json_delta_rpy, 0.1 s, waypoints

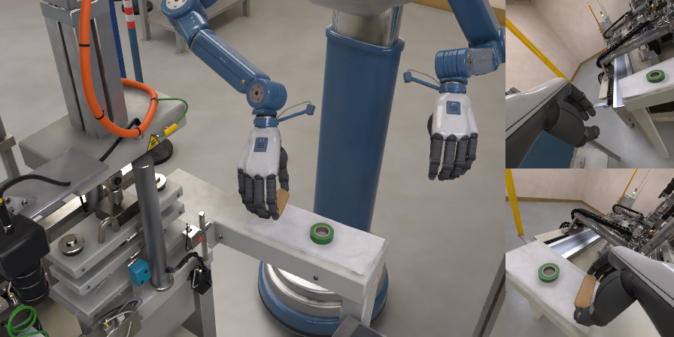R 715 206 75, -7 21 -98, 95 31 0, 89, tips 22 12 177, 30 123 178, 5 121 178, -18 116 173, -39 119 155. L 451 515 153, 19 9 -98, -87 -45 -21, 24, tips 21 -43 177, 30 -89 178, 6 -89 178, -18 -90 173, -39 -92 155. Camera 1650 828 1087, -62 -47 -63, -60 80 -1

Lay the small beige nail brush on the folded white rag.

{"right": {"position": {"x": -2.3, "y": 11.3, "z": -8.0}, "rotation": {"roll": 5.7, "pitch": 1.1, "yaw": 0.0}, "grip": 0.54, "thumb": {"thumb_x": -0.3, "thumb_y": 11.8, "thumb_z": -0.3}, "index": {"index_x": 0.2, "index_y": -7.9, "index_z": 0.0}, "middle": {"middle_x": 0.3, "middle_y": -4.1, "middle_z": -0.5}, "ring": {"ring_x": 0.0, "ring_y": 0.4, "ring_z": 0.0}, "little": {"little_x": 0.0, "little_y": 0.3, "little_z": 0.0}}, "left": {"position": {"x": 0.2, "y": -0.6, "z": 0.5}, "thumb": {"thumb_x": 0.2, "thumb_y": -0.4, "thumb_z": -0.1}, "middle": {"middle_x": 0.0, "middle_y": 0.8, "middle_z": 0.0}, "ring": {"ring_x": 0.0, "ring_y": -0.1, "ring_z": 0.0}, "little": {"little_x": 0.0, "little_y": -0.1, "little_z": 0.0}}}
